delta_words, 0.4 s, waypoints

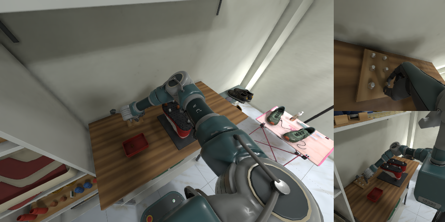R -208 642 482, 0 100 1, 9 -1 100, 5, tips 15 32 125, 16 63 125, 6 43 74, -10 40 66, -21 39 60. Base. Head -30 49. Camera 677, 0 76 65, 100 0 0

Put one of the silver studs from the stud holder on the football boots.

R up 12 away 3 tipaway 0 close 5t500510497i501491498m500500498r500500498l500500498 B500500500
